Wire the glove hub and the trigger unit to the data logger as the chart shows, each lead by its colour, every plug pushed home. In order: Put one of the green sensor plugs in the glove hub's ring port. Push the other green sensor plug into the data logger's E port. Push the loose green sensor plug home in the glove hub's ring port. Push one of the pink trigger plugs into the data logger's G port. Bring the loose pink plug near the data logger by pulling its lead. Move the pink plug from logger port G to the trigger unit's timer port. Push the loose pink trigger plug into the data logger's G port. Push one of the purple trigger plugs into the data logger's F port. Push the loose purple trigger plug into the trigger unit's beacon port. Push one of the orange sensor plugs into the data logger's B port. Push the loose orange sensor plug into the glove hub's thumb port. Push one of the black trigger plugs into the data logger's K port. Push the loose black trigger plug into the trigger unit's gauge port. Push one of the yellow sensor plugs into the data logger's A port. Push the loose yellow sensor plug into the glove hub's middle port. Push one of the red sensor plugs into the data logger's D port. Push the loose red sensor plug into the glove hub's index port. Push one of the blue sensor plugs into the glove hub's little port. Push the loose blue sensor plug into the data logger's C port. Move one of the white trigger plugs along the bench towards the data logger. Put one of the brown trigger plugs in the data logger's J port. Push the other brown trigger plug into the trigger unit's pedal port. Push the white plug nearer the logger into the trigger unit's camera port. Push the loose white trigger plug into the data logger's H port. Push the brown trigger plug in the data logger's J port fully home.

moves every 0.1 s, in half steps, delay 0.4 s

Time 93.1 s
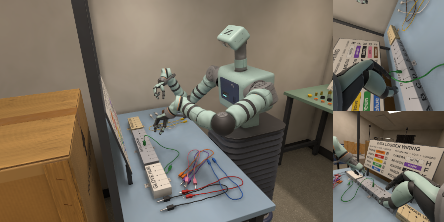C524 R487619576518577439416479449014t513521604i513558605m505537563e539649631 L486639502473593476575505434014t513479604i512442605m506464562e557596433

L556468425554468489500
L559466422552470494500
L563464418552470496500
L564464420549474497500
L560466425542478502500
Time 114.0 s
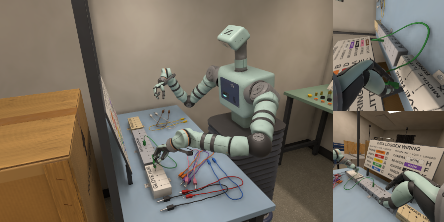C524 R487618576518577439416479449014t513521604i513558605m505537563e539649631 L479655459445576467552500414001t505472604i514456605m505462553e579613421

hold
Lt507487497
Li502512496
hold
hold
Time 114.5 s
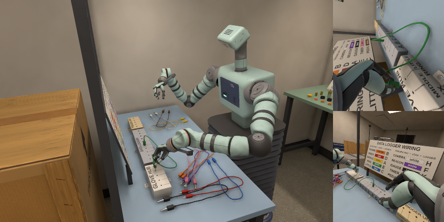C524 R487618576518577439416479449014t513521604i513558605m505537563e539649631 L479655459445576467552500414002t507472604i514455606m505462553e579613421

hold
hold
L503498503503500501500
L504498505507500501500
L505500507510500504500
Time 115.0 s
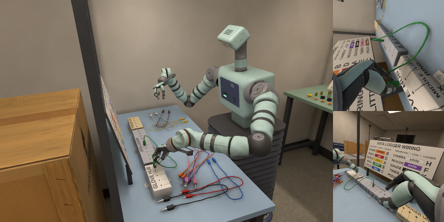C524 R487618576518577439416479449014t513521604i513558605m505537563e539649631 L479655459445576467552500414003t509473605i513454606m505462553e579613421

L505502507511500506500
L507502506511500506500
L504498505508500503500
L503498503
L503498501501500502500
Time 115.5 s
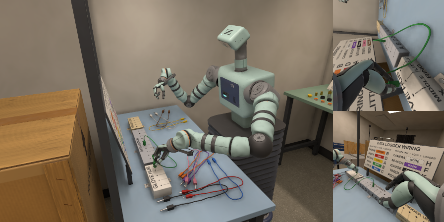C524 R487618576518577439416479449014t513521604i513558605m505537563e539649631 L480656460443577471552506415003t510473605i513454606m505462553e581614421

hold
hold
hold
hold
hold
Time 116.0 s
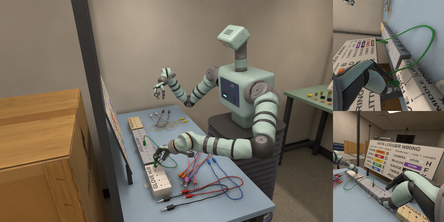C524 R487618576518577439416479449014t513521604i513558605m505537563e539649631 L480657461441577475552512415003t510473605i513454606m505462553e582616421

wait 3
L502498499499500503500
L504498498500500504500
L504500498500500504500
L503502497500500504500
L499502498
L496502500499500503500
L496502502
L499500503
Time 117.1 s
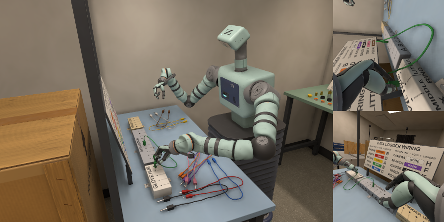C524 R487618576518577439416479449014t513521604i513558605m505537563e539649631 L480657460439575475551513415003t510473605i513454606m505462553e584617421

L501500502
L504500500
L506500498
L506502498
L504502498
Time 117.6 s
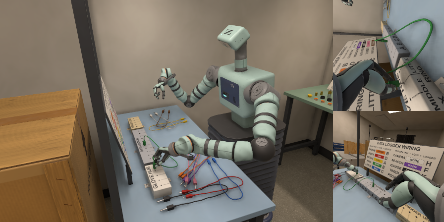C524 R487618576518577439416479449014t513521604i513558605m505537563e539649631 L479658460438574474551514415003t510473605i513454606m505462553e583618421

hold
L502500499
hold
hold
hold
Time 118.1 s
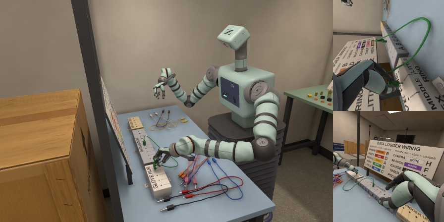C524 R487618576518577439416479449014t513521604i513558605m505537563e539649631 L480659460438574474551514415003t510473605i513454606m505462553e584618421

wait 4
L503502501
hold
L502504499
L501506497
L504508498
L504508498
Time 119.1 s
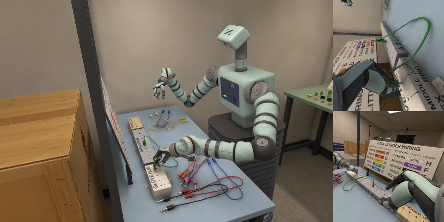C524 R487618576518577439416479449014t513521604i513558605m505537563e539649631 L480659460438574474551514415003t510473605i513454606m505462553e584618421

hold
hold
hold
hold
hold
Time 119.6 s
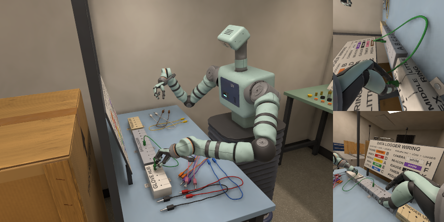C524 R487618576518577439416479449014t513521604i513558605m505537563e539649631 L480660460437574475551514415002t509473605i513454606m505462553e584619421

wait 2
Lt504488497i502511496
L502502499t504495498i501503498m500501504
Lt503502499i499493499m500500506
Lt503505500i499491499m500501508
Lt503506500i499490499
Li500493500m500501503
Lt501502500i500497500m500500502
Lm500500501
hold
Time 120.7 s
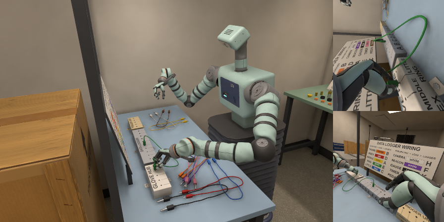C524 R487618576518577439416479449014t513521604i513558605m505537563e539649631 L480661460438574475551514415008t512475604i513448605m505463560e584619421

L501496502
hold
L501496502
L501494502499500498500
L502494499496500495500
L502494499491500493500
L499492498487500490500
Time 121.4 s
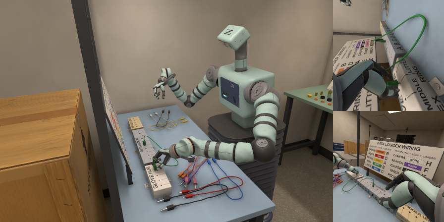C524 R487618576518577439416479449014t513521604i513558605m505537563e539649631 L480660460438574475551514415013t513478604i513443605m505463562e584619421

L499492498489502489500
L499494498492502492500
L500496500496500495500
hold
hold
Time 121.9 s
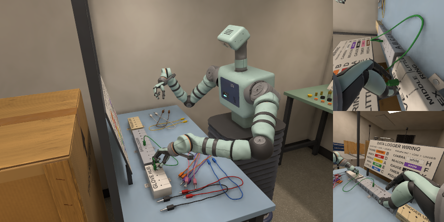C524 R487618576518577439416479449014t513521604i513558605m505537563e539649631 L480659459443576469551503414013t513478604i513443605m505463562e580615421

hold
Lt500496500i500503500
Lt500495500i500504500
Li500504500
Lt500496500i500504500
Lt499496500i500504500
Lt499496500i500504500
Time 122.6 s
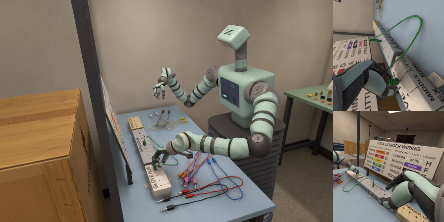C524 R487618576518577439416479449014t513521604i513558605m505537563e539649631 L479659459445577468551500414009t513476604i513445605m505463562e579614422

Lt500496500i501505500
Lt500498499i500502499
Lt501488496i502512496m500500499
Lt502480492i503520492m500500497
Lt503476490i505523490
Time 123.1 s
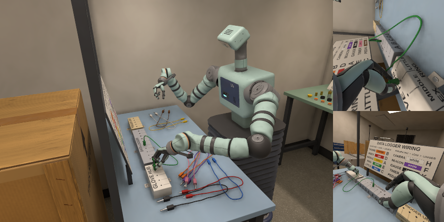C524 R487618576518577439416479449014t513521604i513558605m505537563e539649631 L479659459445577468551500414003t513471605i513449606m505463562e579614422

Lm500500497
Li499522489m500500497
hold
Lm500500497
hold
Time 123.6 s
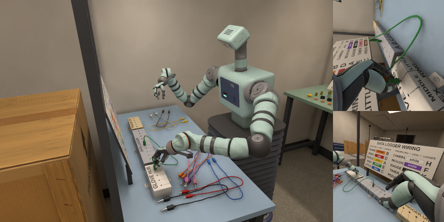C524 R487618576518577439416479449014t513521604i513558605m505537563e539649631 L479659459445577468551500414000t512470604i514452605m505463559e579615422

hold
Lm500500498
hold
L502498499t505471485i506527485m500500498
L502502499t505469484i506529484m500500498
L504508498i506529483m500499498
L503514497
L502518495
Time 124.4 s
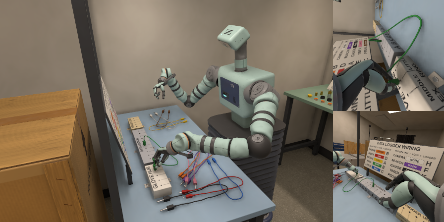C524 R487618576518577439416479449014t513521604i513558605m505537563e539649631 L479659459445577468551500414000t512470604i513452605m506463555e579614422

L502520495
L502520495
L501520493
hold
hold
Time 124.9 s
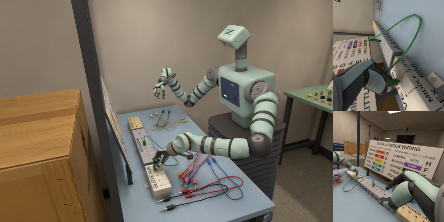C524 R487618576518577439416479449014t513521604i513558605m505537563e539649631 L480661459444576468551501414000t510469604i513451605m506462553e580616422

hold
L500508496
L500504496
L501498497
L502492499
L500490500
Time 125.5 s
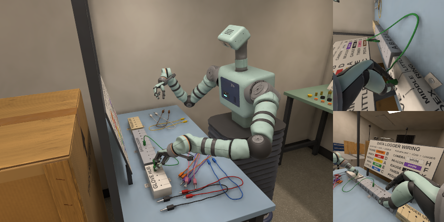C524 R487618576518577439416479449014t513521604i513558605m505537563e539649631 L480662459444576468551501414000t508469604i513452605m506462553e580616422

L501490502498500501500
L503490501
hold
hold
hold
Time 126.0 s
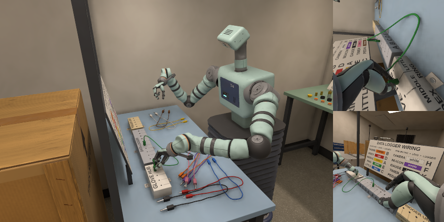C524 R487618576518577439416479449014t513521604i513558605m505537563e539649631 L479661459445577468551500414000t511470604i514452605m506462553e580615422

hold
hold
hold
Re501492519
Re509472559
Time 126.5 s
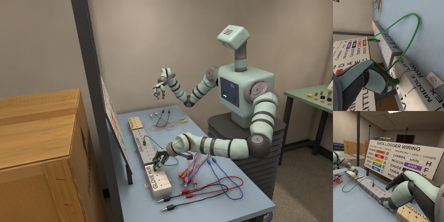C524 R487618576518577439416479449014t513521604i513558605m505537563e539649631 L479661459445577467551500414000t512470604i514452605m506462553e580615422

Re515452585
Re517438588
R503496501e516428582
Re514420576
Re513412568
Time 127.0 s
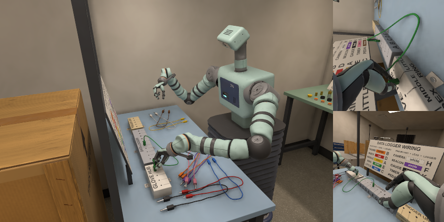C524 R487618576518578439416480449014t513521604i513558605m505537563e541643643 L479661459445577467551500414000t512470604i514452605m506462553e580615422

Re511406558
Re512398549
Re509394537
Re505412524
hold
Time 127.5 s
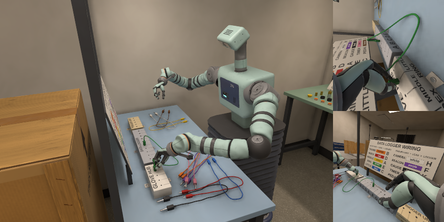C524 R487618576518578440416480449014t513521604i513558605m505537563e545619664 L479661459445577467551500414000t512470604i514452605m506462553e580615422

hold
hold
hold
R508502488t500499500i500502500 Lt505469484
R513510469500504500500 Lt504475488i504524488m500500501
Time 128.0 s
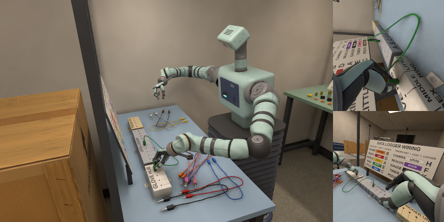C524 R487618576518577439416479449014t513521604i513558605m505537563e546602669 L479661459445577467551500414000t512470604i514452605m506462553e580615422

R520518444501506497500i500501500 Lt502491496i501508496m500502505
R530526421502508495500e450524467 Lt501506500i499494500m500501506
R537534400502510495500e437562448 L501494502t501510500i499490500m500501507
R539538391500512496500e432590424 L503494501t500510500i498490500m500500506
R537538385500514496500e434600404 L508490503i499493500m499500506
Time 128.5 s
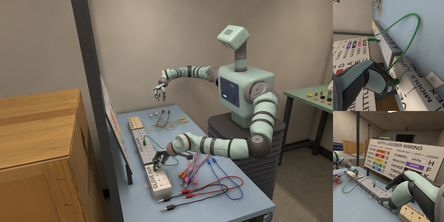C524 R489621569517577439415481451015t512520604i513559605m505537563e543602667 L479661459445577467551500414001t512470604i514451605m506462554e580615422

R538538383500516496500 L513480505t500502500i500498500m500500503
R541538384500516496500 L519466509
R542538386500516496500 L528456515502500499500i500501500m500500499
R540538386500516494500 L534448514505496496500
R540538386501518493500 L538446513509490490500
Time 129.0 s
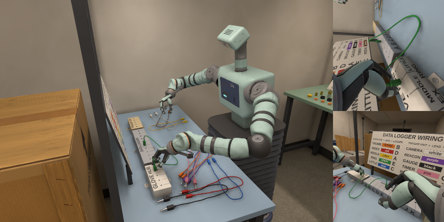C524 R498633539515577438409486461015t512520604i513559605m505537563e526624645 L480658460444576467551500414015t513480604i513441605m505464563e580614421

R540540386501518493500 L538446508517482482500
R539540389500516494500 L540448503526474474500
R537536396500514494500e529530386 L540454497533468469500
R536534403500514496500e529516397 L541456494539464469500
R533532411498512496500e530508410 L538458493542464472500
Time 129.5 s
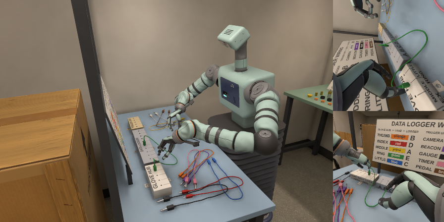C524 R509644507510577437403493476015t512520604i513559605m505537563e523643609 L489645463453583469558502418014t513480604i513442605m505464562e584606417

R530528416498510496500e529502419 L536462492546466475500
R527528420498508496500e529496423 L536466492547466478500
R526528422498508496500e524488427 L536468492546466481500
R527524428499508498500e509474433 L536466492548468485500
R523520441499506498500e497462441 L536466492550468490500
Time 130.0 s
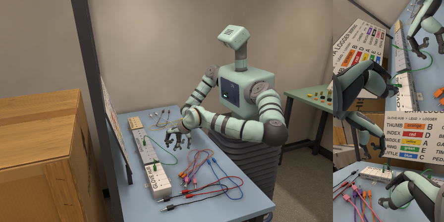C524 R517654479506576435401497487015t512520604i513559605m505537563e531648581 L501635461484599494582510444014t513480604i513442605m505464562e590596414

R516514459499504498500e493466457 L540464492550470495500
R510508477499504498500e497478471 L544464492549472497500
R507502491 L543466495543474500500
L542468496538478502500
L532476498527486502500
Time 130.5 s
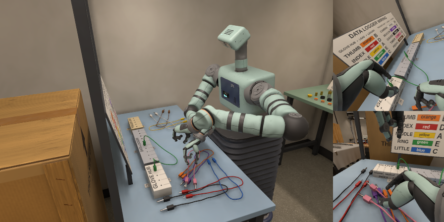C524 R523661461504576435400499493015t512520604i513559605m505537563e534641565 L511626460492593536596517479014t513480604i513442605m505464562e605588411

L517484499516492502500
L507492501
hold
L501496502500500500500
R501496502
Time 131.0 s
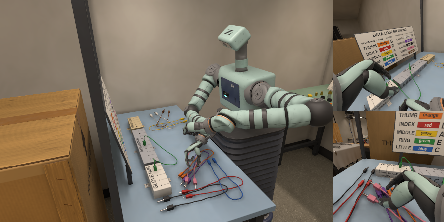C524 R524662460504575434400500494015t512520604i513559605m505537563e534640563 L520619459482578560598521502014t513480604i513442605m505464562e620577413

hold
hold
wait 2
L502498504
L502498506
R499496503
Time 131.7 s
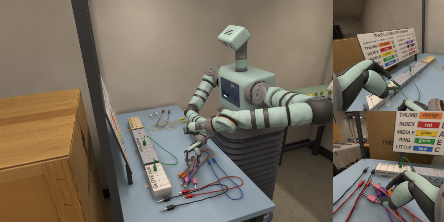C524 R524662459504575434400500494015t512520604i513559605m505537563e534640563 L520618458482577561598521503014t513480604i513442605m505464562e620577413

L502496504
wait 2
B498504500
B492513501
B485526501
R511496495 B478537501
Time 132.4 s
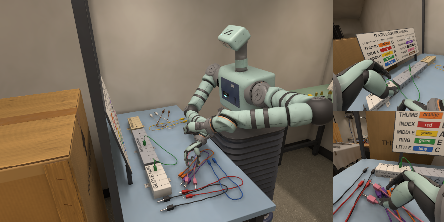C524 R523662459504575434400500494015t512520604i513559605m505537563e534640563 L520619459482577561598521503014t513480604i513442605m505464562e620577413

B474544501
B473546502
B475543502
B480534501
B486523501
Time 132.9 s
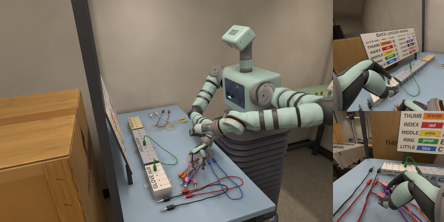C524 R534662449504575434400500494015t512520604i513559605m505537563e547640550 L531619449482577561598521503014t513480604i513442605m505464562e634576401

hold
hold
hold
hold
hold
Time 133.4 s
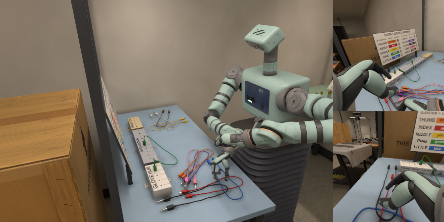C524 R551662433504576435400500493015t512520604i513559605m505537563e560640538 L549619432481577561598521503014t513480604i513442605m505464562e648577388

hold
hold
hold
hold
hold
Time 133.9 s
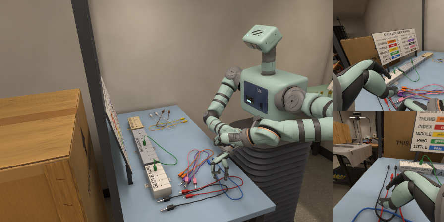C524 R551662434504575435400500493015t512520604i513559605m505537563e560640537 L548619433481577561598521503014t513480604i513442605m505464562e648577388

R492490508500502500500e487488501
R483482516503506501500e474478504
R465474530504512500500e463470509
R446466542504518500500
R430464550508522499500
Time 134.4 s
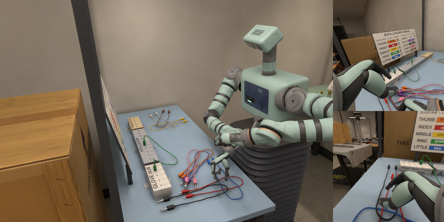C524 R550662434504575434400500493015t512520604i513559605m505537563e559639538 L548619434481577561598521503014t513480604i513442605m505464562e648577388

R422470558510526498500
R424484557509526501500
R430502550509522501500e486498519
R443514541506518500500e485496517
R457520533504514498500
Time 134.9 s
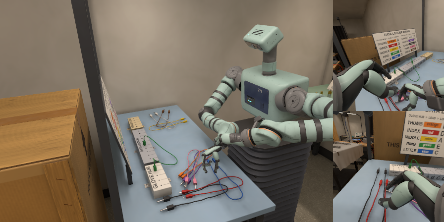C524 R536654444495579439400500509015t512520604i513559605m505537563e552636543 L548619433481577561598521503014t513480604i513442605m505464562e648577388

R472516522502508499500
R485510515503504501500
R493504509
hold
hold
